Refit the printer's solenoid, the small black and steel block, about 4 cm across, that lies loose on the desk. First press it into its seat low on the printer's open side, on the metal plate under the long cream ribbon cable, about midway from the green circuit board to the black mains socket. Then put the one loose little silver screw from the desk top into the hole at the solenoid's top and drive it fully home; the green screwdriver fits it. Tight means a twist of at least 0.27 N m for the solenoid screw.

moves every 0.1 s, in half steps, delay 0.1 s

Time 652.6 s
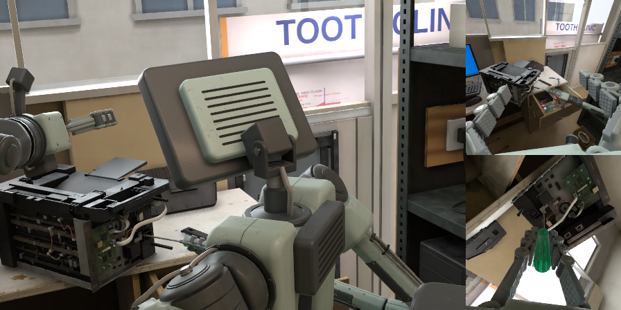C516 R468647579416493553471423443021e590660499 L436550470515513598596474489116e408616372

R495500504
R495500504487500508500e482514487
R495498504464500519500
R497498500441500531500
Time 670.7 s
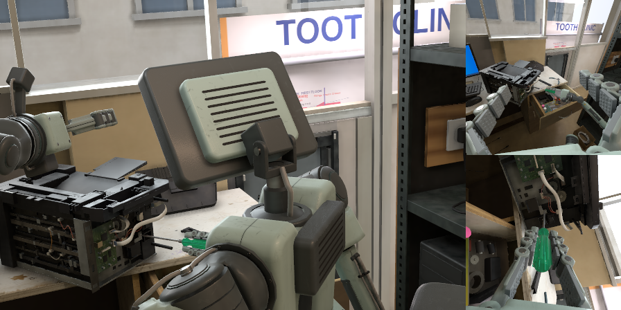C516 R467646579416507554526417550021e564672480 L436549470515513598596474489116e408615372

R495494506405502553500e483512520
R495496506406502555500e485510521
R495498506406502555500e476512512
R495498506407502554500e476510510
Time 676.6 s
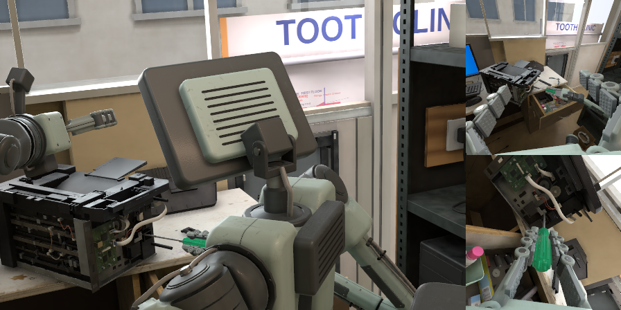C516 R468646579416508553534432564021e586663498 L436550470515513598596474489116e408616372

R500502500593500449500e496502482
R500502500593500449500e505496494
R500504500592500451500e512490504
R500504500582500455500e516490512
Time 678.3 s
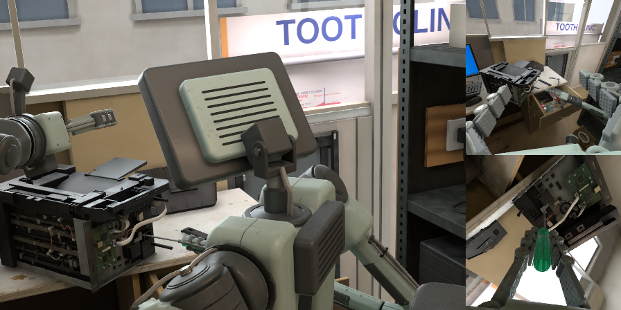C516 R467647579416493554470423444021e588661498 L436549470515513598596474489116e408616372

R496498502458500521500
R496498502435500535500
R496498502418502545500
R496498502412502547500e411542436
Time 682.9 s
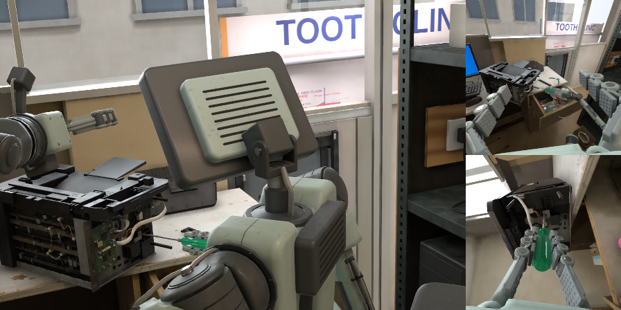C516 R467647581408495539481593467021e559675485 L437549470515513598596474489116e408615372

hold
hold
hold
R481500509496500502500
R480500508479500512500
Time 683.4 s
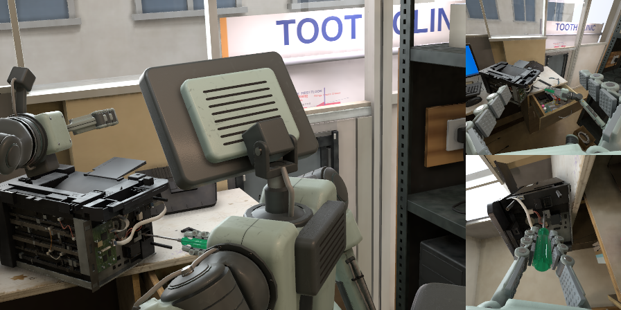C516 R467647581408495540479591463021e560675485 L437549470515513598596474489116e408616372

R480502508459502522500e499502509
R477502508451502527500e500502507
R480502508450500528500e500502510
R480502508449500527500e506500512
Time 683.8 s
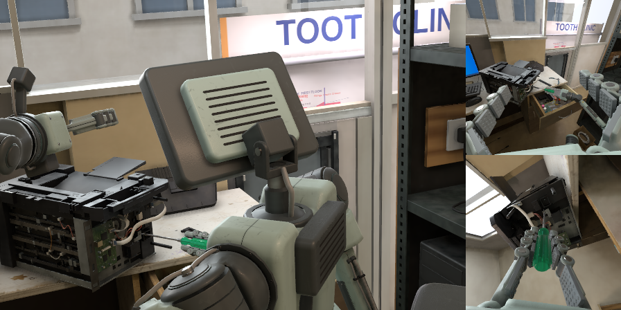C516 R466647581409493541469578446021e561675484 L437549470515513598596474489116e408615372

R481500506450500525500e493504507
R481502506450498525500e496504509
R480502508454498526500e505502514
R481502506471498516500e501502516
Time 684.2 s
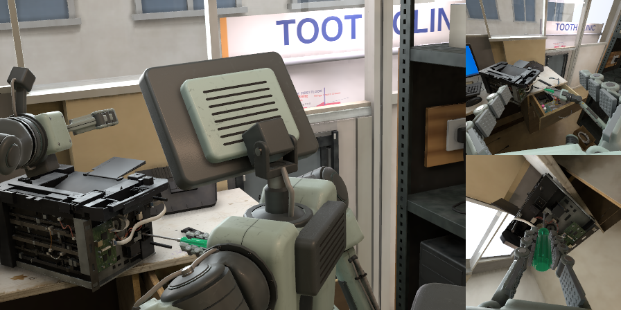C516 R466647581411491545455540420021e562674483 L437549470515513598596474489116e408616372

hold
hold
hold
R480502508477500511500
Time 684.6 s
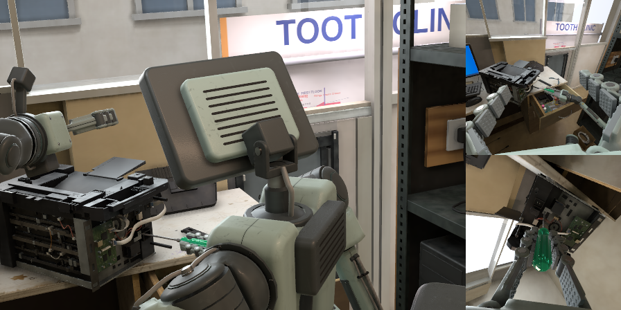C516 R466647581412491546453526416021e564673483 L437549470515513598596474489116e408616372

R478502506456500523500e491506509
R478502506450500528500e496504509
R480502508450500528500e496506512
R480502508450498525500e486508509
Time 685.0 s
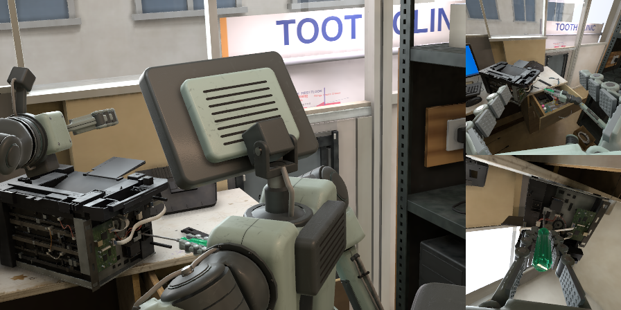C516 R466647581414491550450497413021e564673481 L437549470515513598596474489116e408615372

R480502508449498527500e483508507
R480502508449498527500e484508508
R480504508454498526500e488510513
R480504508471498516500e491510516
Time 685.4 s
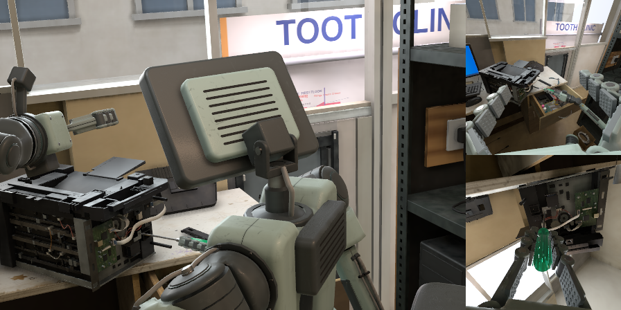C516 R465646580416493553455455423021e564672480 L437549470515513598596474489116e408616372

hold
hold
hold
R491502509500494503500
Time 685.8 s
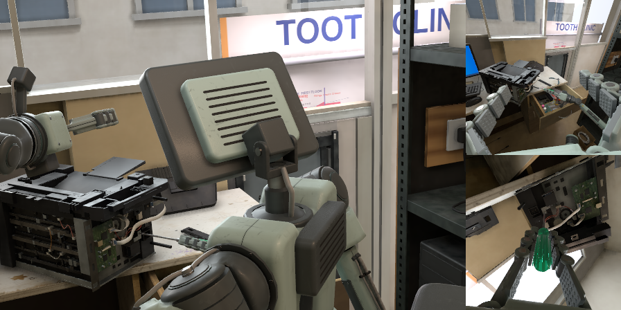C516 R465646580416493554459443429021e565672480 L437549470515513598596474489116e408615372

R502504511501492506500
R507502507
R508498499504500498500
R507500497522502486500
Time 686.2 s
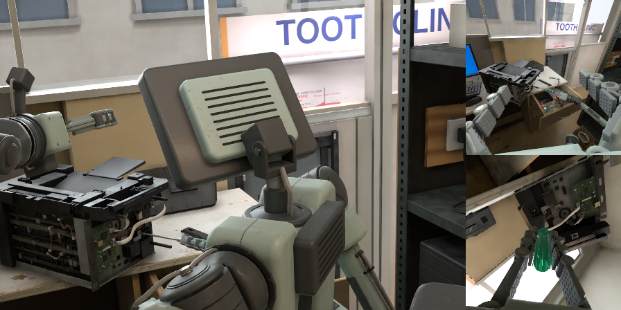C516 R466647582415491551463443427021e571671485 L436550470515513598596474489116e408616372

R503502500544500477500
R502502501566498466500
R503500502583500456500
R500498503591500452500e494504508
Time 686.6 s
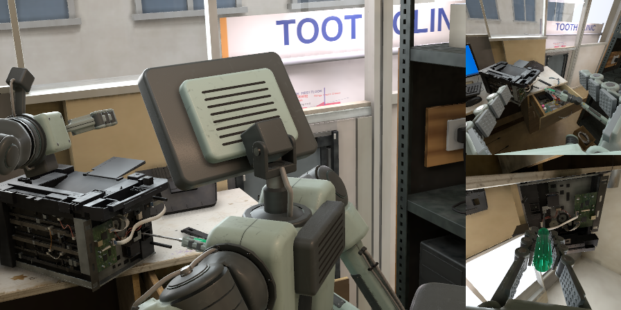C516 R467647581413489548456475414021e576669489 L436549470515513598596474489116e408616372

R500500503595500450500
R502500504595502450500
R502498501594502452500
R500496500595500450500
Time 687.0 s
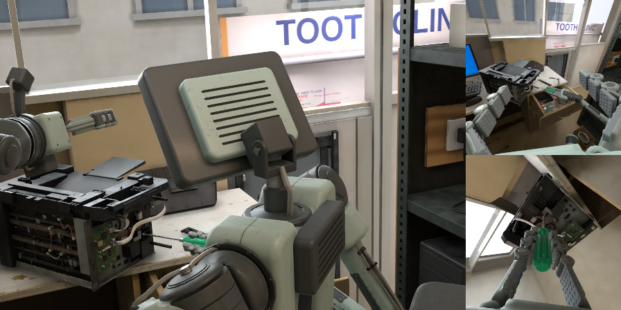C516 R468647582409491541461553425021e575669492 L436550470515513598596474489116e408616372

R500498500595500450500
R502498501595500450500
R502498501595500450500
R500498500594500452500
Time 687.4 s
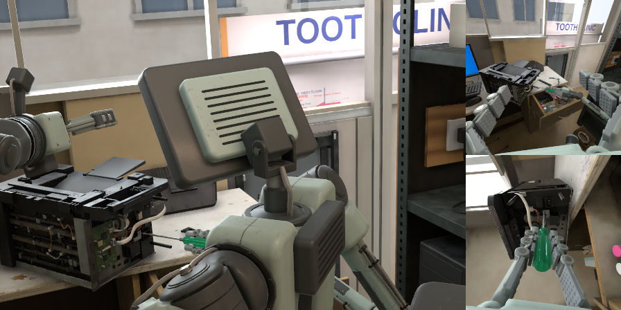C516 R468646582407498537492598484021e579668497 L436550470515513598596474489116e408616372

R498496499594500452500
R498496499594500452500
R500496497594500452500
R500498497594500452500e526480521
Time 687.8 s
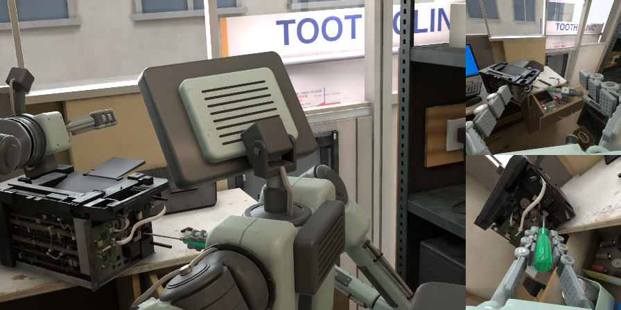C516 R468646582408506538528580554021e584664503 L436550470515513598596474489116e408615372

R500498497594500452500
R498500499595500450500e517486514
R498500499592500451500
R500500497594500452500
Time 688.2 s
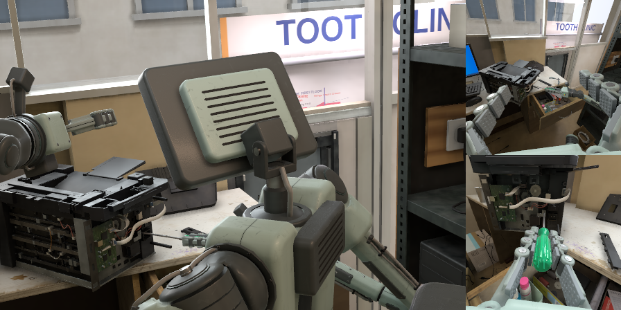C516 R467646582411510545546509588021e589660506 L436549470515513598596474489116e408615372

R498500496594500452500e491508479
R500500497594500452500e474522461
R498502499595500450500e475520462
R498504499595500450500e484510471
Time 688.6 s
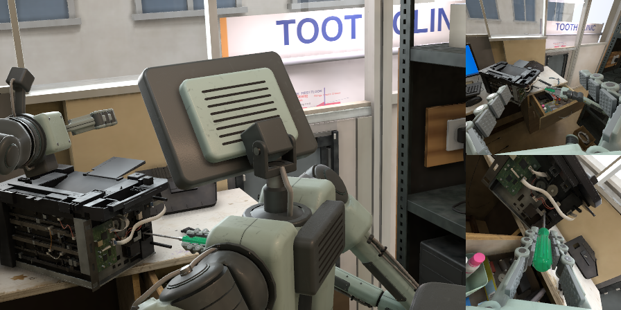C516 R467646581415507552535433566021e587662502 L436550470515513598596474489116e408615372

R500504500592500451500e492504480
R500502500592500451500e501498491
R500502500595500450500e509494501
R500502500586500456500e513492507
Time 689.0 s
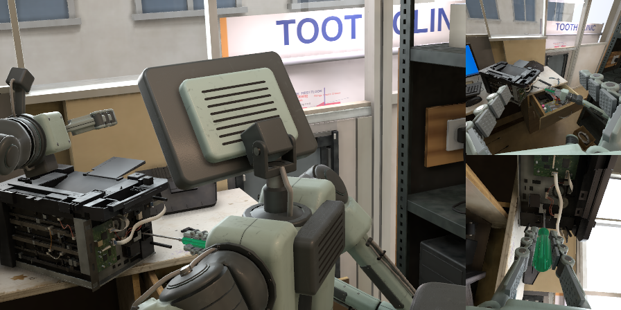C516 R467646581416501555506401511021e585663498 L436550470515513598596474489116e408615372

R500502500570500464500
R502502501551500473500e513490512
R500502500536500481500
R500500500518502488500
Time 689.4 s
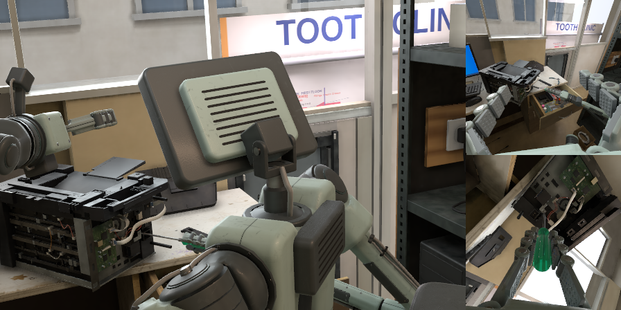C516 R467647581416493553475417450021e588661500 L436549470515513598596474489116e408615372

hold
hold
hold
R499502502502498501500
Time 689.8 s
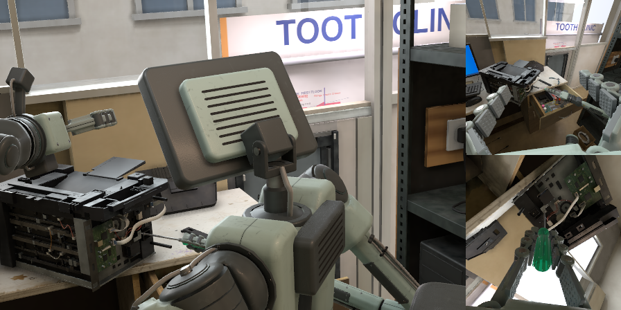C516 R467647581416493553470423443021e588661500 L436550470515513598596474489116e408615372

R496502502
R496500502
R496498502497500500500
R496500502481500509500
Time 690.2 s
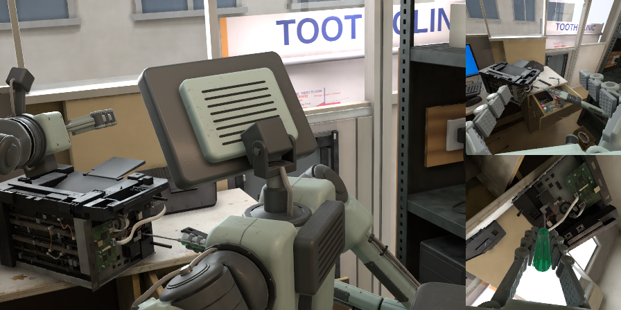C516 R466647581415493553471423443021e588661502 L436550470515513598596474489116e408615372

R497498500462500519500
R497498500442500530500
R497498500429502537500
R496498502424502541500
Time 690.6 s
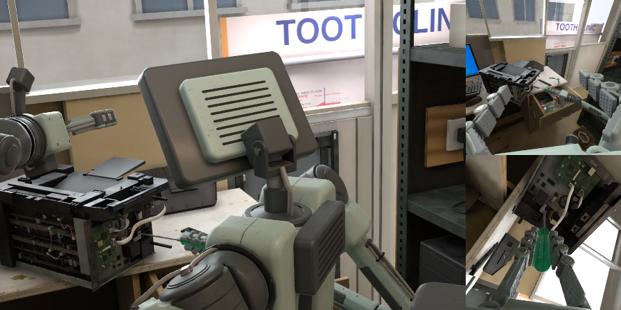C516 R466647581416497554486405473021e584665497 L436549470515513598596474489116e408615372

R496498502422500543500e427534450
R496498502430500539500
R496498502441502531500
R496498502456502523500
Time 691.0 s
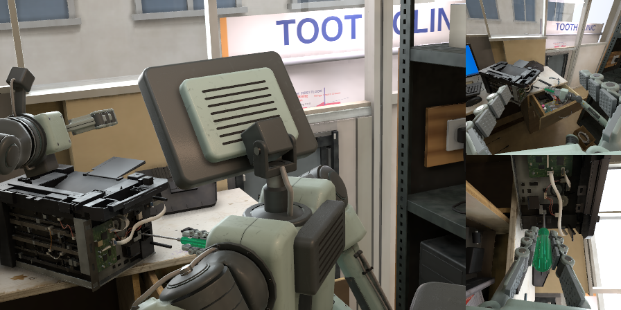C516 R466646581416504554514405528021e569671486 L436549470515513598596474489116e408615372

R496500502473500517500
R496500502486500509500
hold
hold
